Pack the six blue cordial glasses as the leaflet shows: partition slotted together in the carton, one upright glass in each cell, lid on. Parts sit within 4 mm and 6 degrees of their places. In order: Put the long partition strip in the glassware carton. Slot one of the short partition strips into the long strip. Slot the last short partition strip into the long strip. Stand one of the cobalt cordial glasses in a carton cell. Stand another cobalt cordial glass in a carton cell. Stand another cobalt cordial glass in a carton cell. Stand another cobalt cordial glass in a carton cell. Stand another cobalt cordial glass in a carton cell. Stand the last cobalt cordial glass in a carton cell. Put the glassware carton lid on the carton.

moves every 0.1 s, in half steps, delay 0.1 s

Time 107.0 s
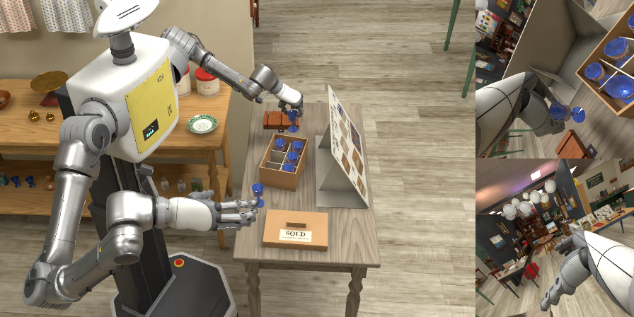C542 R482706450559543568579487440104t509490633i525612635m507613635r489613631e373752430 L537816675514594531409500540024t514479634i517426635m507453571r489456563e431746709

L470464454500536500500t501485497m500499497
L472478453500538500500t501485497r500499499
L473484454498538501500t501485497i502515496r500499499
L473490454498538501500t501486497
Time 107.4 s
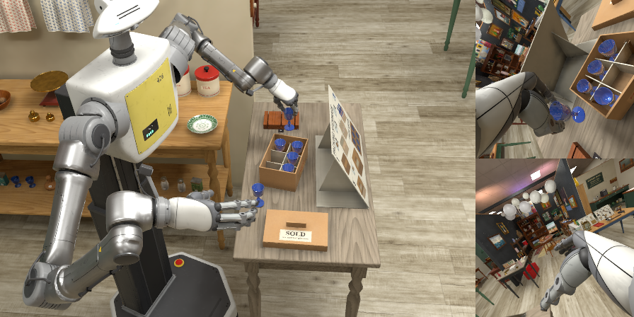C542 R482706450559543568579486440104t509490633i525612635m507613635r489613631e373752430 L532809665522594528422500563024t514479634i517425635m507452568r489454561e433733714

L470494454498538501500t501486497
L472496453500538500500t501485497
L472498453500538500500t500485497
L473500454498538501500t500485498
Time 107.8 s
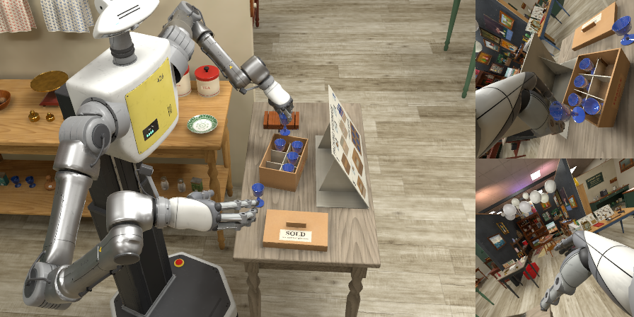C542 R482706450559543568579486440104t509490633i525612635m507613635r489613631e373752430 L527808655528594521442499581024t514479634i517426635m507452568r489454560e437724716

L475502456498538501500t500485498
L473502454498538501500t500485497
L473504454498538501500t500484497
L473504454498536501500t500485497
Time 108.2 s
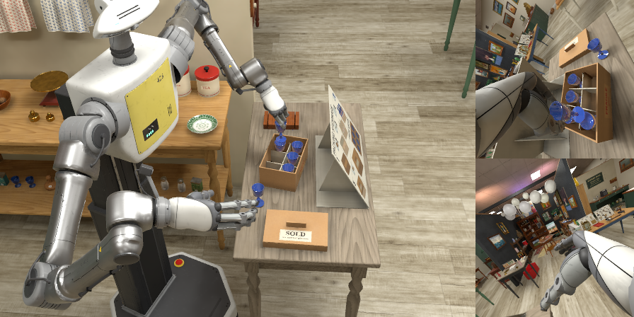C542 R482706450559543568579487440104t509490633i525612635m507613635r489613631e373752430 L522808645532594513465499594024t514479634i517426635m507452568r489454560e447716717

L476504457500534500500t500485497
L479502467500528500500t500485497
L486502481498520501500t500485497
L492500491t500485497
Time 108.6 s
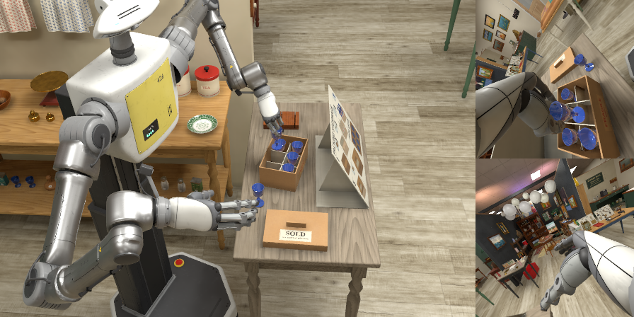C542 R482706450559543568579487440104t509490633i525612635m507613635r489613631e373752430 L517809637534594506487499599024t514479634i517426635m507452568r489454560e455712716

Lt500485497
Lt500485497
Lt500485497
L497502500t500485498
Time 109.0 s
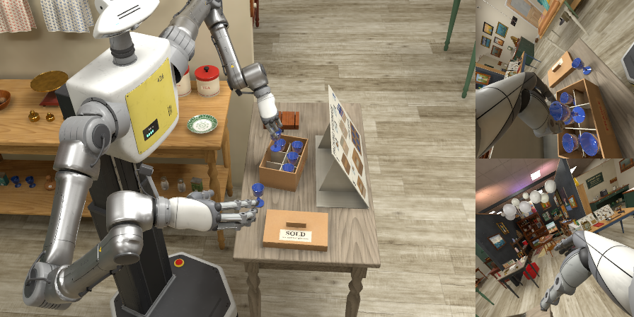C542 R482706450559543568579486440104t509490633i525612635m507613635r489613631e373752430 L517809636534594504489499599024t514480634i517426635m507452568r489454560e456711716

L497512497t500485498
L499524496502502499500t500485498
L500538497t500484497
L500550500t500484497
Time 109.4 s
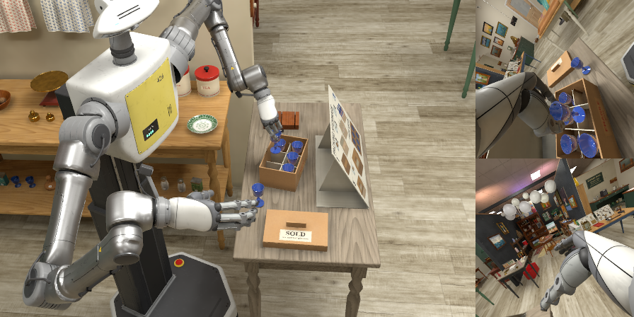C542 R482706450559543568579487440104t509490633i525612635m507613635r489613631e373752430 L517813636534594505490499599024t514480634i517426635m507452568r489454560e457716715

L498558501t500484497
L497562500t500485497
L497562500t500485497
L497558500t500485497
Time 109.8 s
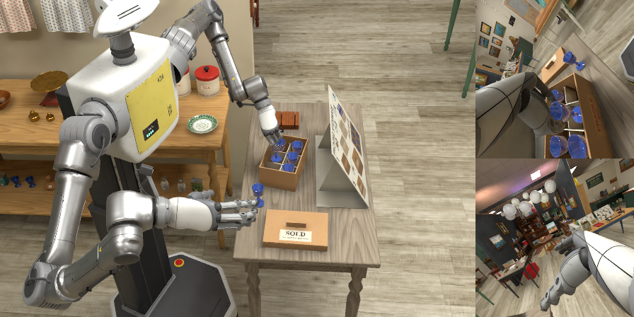C542 R482706450559543568579487440104t509490633i525612635m507613635r489613631e373752430 L517826635534594505490499599024t514479634i517426635m507452568r489454560e456728713

L498542501t500485497
L498526501t500485497
L498516501t500485497
L497514500t500488498i501511498
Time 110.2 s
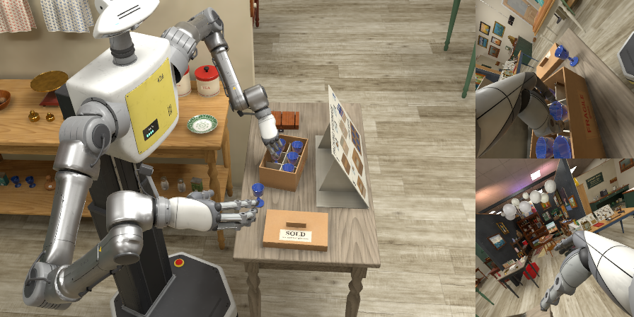C542 R482706450559543568579487440104t509490633i525612635m507613635r489613631e373752430 L517834636534594505490499599024t514480634i517426635m507452568r489454560e455734712

L497510500t500496499i500504499
Lt500501500i500499500
hold
Lt500501500
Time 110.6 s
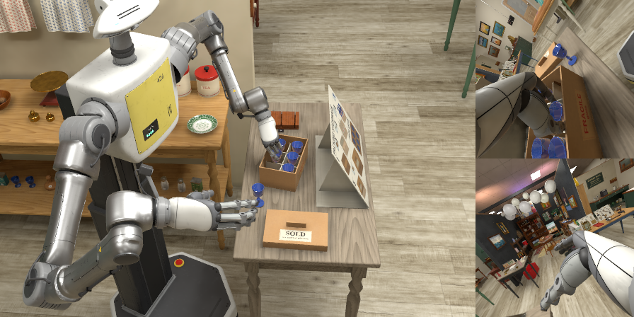C542 R482706450559543568579487440104t509490633i525612635m507613635r489613631e373752430 L517836635534594505490499599027t513482634i517424635m507452568r489454560e455735711

Lt500501500i500499500
Lt499503500i500497500
hold
Lt500501500i500497500m500500502r500501502
Lt500499500i500496500m500501506r500501505
L500498503t500501500i500494500m500500506r500502508
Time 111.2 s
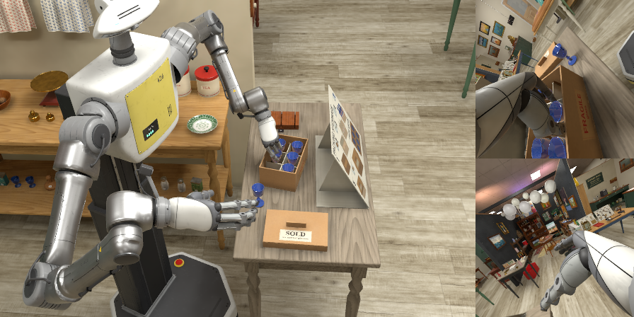C542 R482706450559543568579487440104t509490633i525612635m507613635r489613631e373752430 L517836635534594505490499599031t513484634i517420635m507452569r489454561e455735711

L501494502t500501500m500500507r500502507
L501484502m500500506r500501505
L502470499i500498500m500501505r500500503
L505454493498498501500t500504500i500495500r500500502
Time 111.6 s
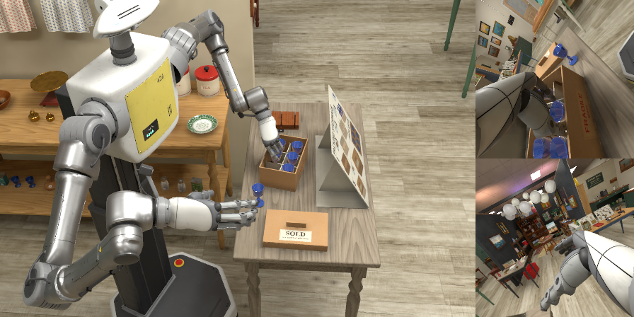C542 R482706450559543568579487440104t509490633i525612635m507613635r489613631e373752430 L518834636534594505490499599034t513484634i517415635m507453578r489456569e456733712

L513444481498498504500
L528448457499494514500m500500501
L541458432497490524500
L542470418494488529500
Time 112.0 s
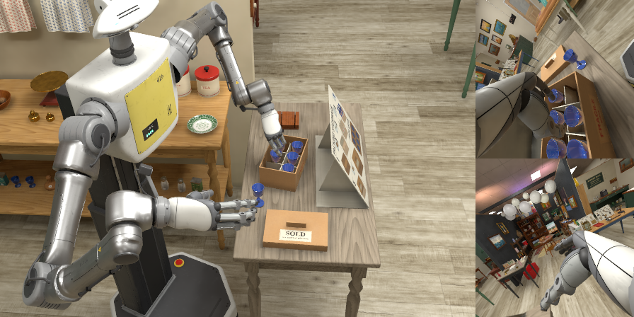C542 R482706450559543568579486440104t509490633i525612635m507613635r489613631e373752430 L522824629528596505487499599039t512488634i517411635m507453580r489457571e469726710

L534478417494486532500
L515482423492486533500
L499486429491486532500
L486490435489486533500e542528469
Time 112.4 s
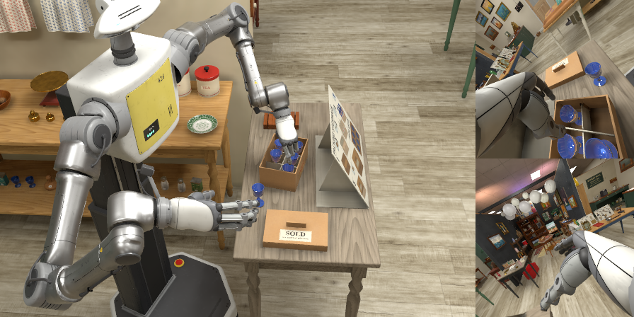C542 R483706450559543568579487440104t509490633i525612635m507613635r489613631e373752430 L527821612505600502477499597040t512488634i517410635m507453580r489457571e485728703

L479496439489486533500e530534474
L467500444488486532500e523530477
L455504449488486532500e511532482
L439508455487486530500
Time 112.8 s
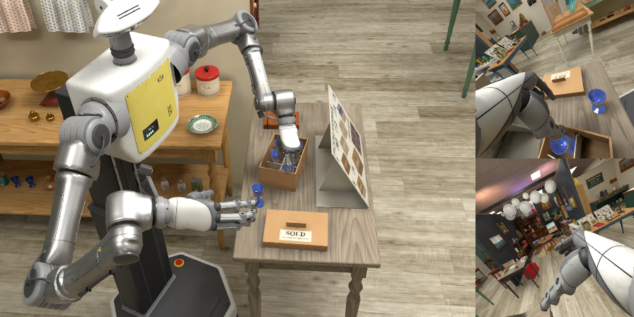C542 R482706450559543568579487440104t509490633i525612635m507613635r489613631e373751430 L520820600482598494467500594040t512488634i517410635m507453580r489457571e489734698

L426514464487486530500
L418522473487488527500
L422528481489490523500
L444530491492494515500
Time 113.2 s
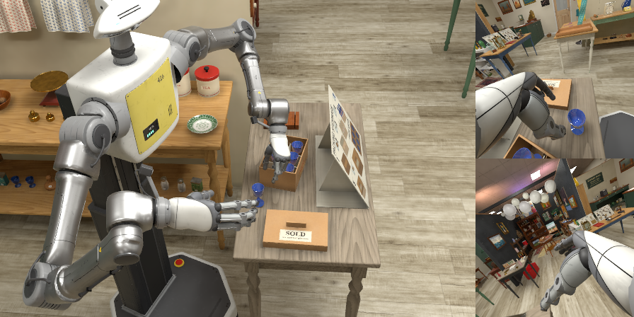C542 R482706450559543568579486440104t509490633i525612635m507613635r489613631e373752430 L505824592463591483459500591040t512488634i517410635m507453580r489457571e484743698

L468526496495496507500
L489516499
L496506501
L498500501500500500500
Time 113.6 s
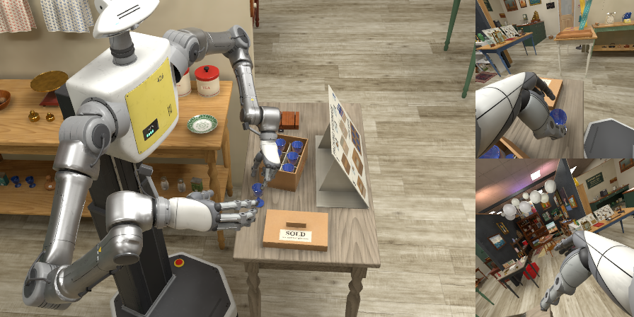C542 R482706450559543568579487440104t509490633i525612635m507613635r489613631e373751430 L499828591459589479456501590040t512488634i517410635m507453580r489457571e481746698

hold
L498500501
L498510501501500502500
L500520500t500499500i500502500
L500528500t501496500i500505500
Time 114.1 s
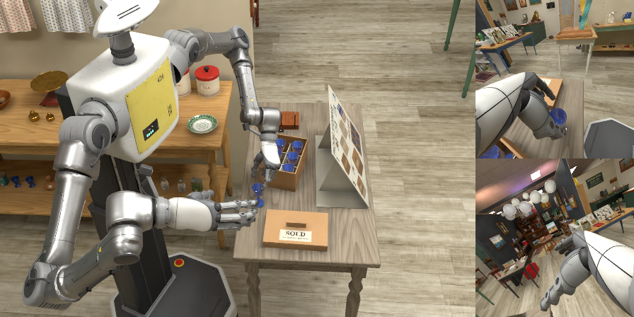C542 R482706450559543568579486440104t509490633i525612635m507613635r489613631e373752430 L499830591458589480456500590040t512488634i517410635m507453580r489457571e481747697

L500530500
L498526501i500505500
L498522501i499505500
L498512501t500499500i499505500
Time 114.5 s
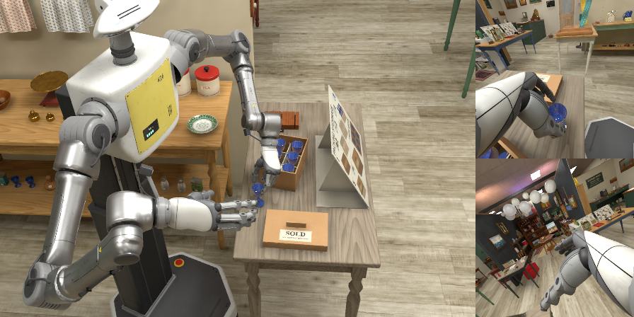C542 R482706450559543568579487440104t509490633i525612635m507613635r489613631e373751430 L499836591458588480456500590033t513484634i517416635m507453580r489457571e481750695

L498504501t500498500i500505500
Lt500497500i500505500
Lt500496500i500505500
Lt501496500i500505500
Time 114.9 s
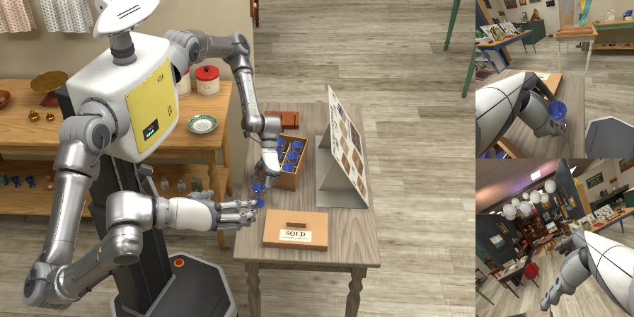C542 R482706450559543568579487440104t509490633i525612635m507613635r489613631e373751430 L499837590458589480456500590028t513482634i516422636m507453580r489457571e481751695

Lt501496500i500506500
Lt500499500i500502500
Lt500494499i501506498m500500499
L498496501t501488498i502511497m500500496r500500497
L498486501t501485497i502514496
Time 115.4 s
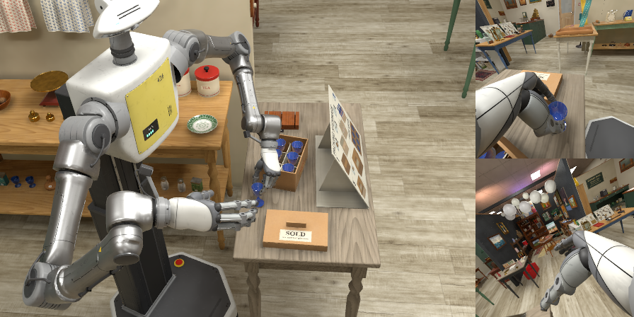C542 R482706450559543568579487440104t509490633i525612635m507613635r489613631e373752430 L499837590458589480456500590024t514480634i516425635m507453580r489457571e481751695

L498472501t501486498m500500496r500500497
L500448506t501486498i502514497m500500497r500500497
L501428510t501486498m500500497r500500497
L508416522t501485498i501514497m500500497r500499497
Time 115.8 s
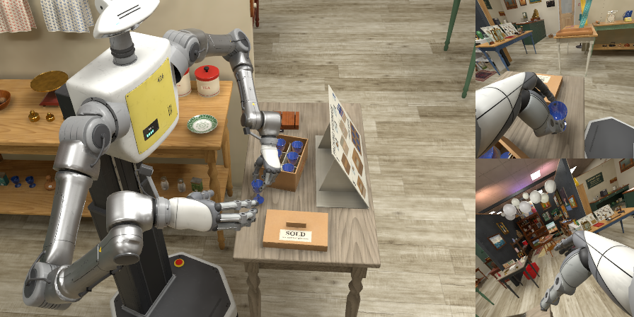C542 R482706450559543568579487440104t509490633i525612635m507613635r489613631e373752430 L499829591459589480456500590023t514479634i517426635m507453575r489456566e482744698

L513414536t501486497m500500497r500499497
L522418552t501486497m500500497r500499497
L527428564t501486497m500500497r500499497
L533444574t501486497m500499497
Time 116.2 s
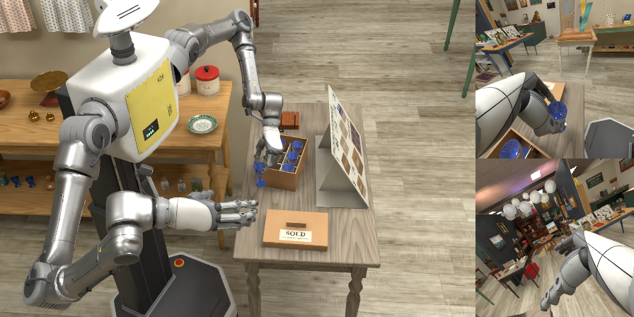C542 R482706450559543568579486440104t509490633i525612635m507613635r489613631e373752430 L503812599459589480456500590023t514479634i516426635m507453571r489455562e487720704

L536458580t501486498r500499498
L536480580t501486498m500499498r500499499
L532498573t501486498
L521516551t501486497
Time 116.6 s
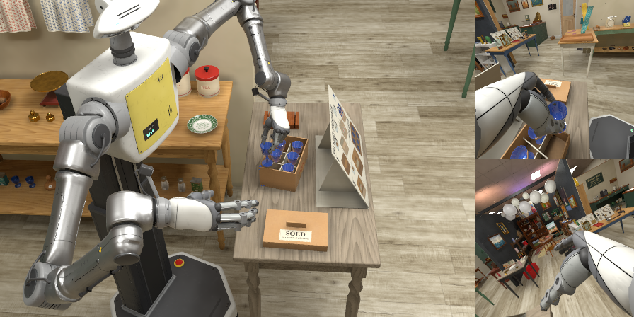C542 R482706450559543568579487440104t509490633i525612635m507613635r489613631e373752430 L510806615459589480456500590024t514479634i516426635m507452568r489454560e488702704

L508524527t501486497
L501518510t501486497
Lt501486497
Lt501486498
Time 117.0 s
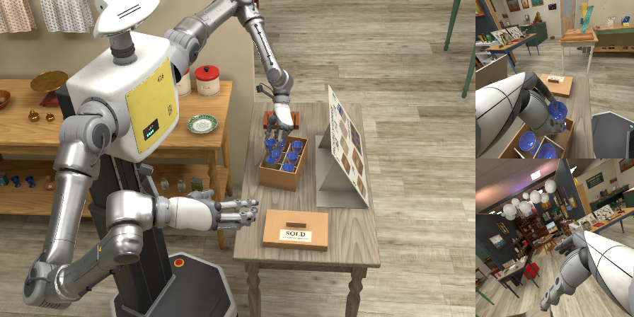C542 R482706451559543568579486440104t509490633i525612635m507613635r489613631e373751430 L512809620458589479456500590024t514479634i516426635m507452567r489454560e487705705

Lt500486498
Lt500486498
Lt500485497
L500504500503500500500t500485497
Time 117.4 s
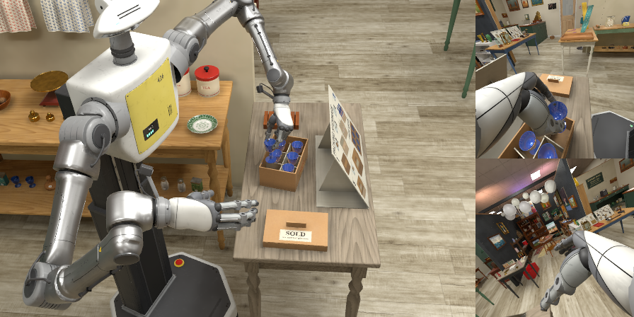C542 R482706450559543568579487440104t509490633i525612635m507613635r489613631e373751430 L512809620458589480456500590024t514479634i516426635m507452567r489454560e487705705

L500514497504500502500t500485497
L500528494505500503500t500486497
L500542497t500486497
L499554498502500499500t500486497
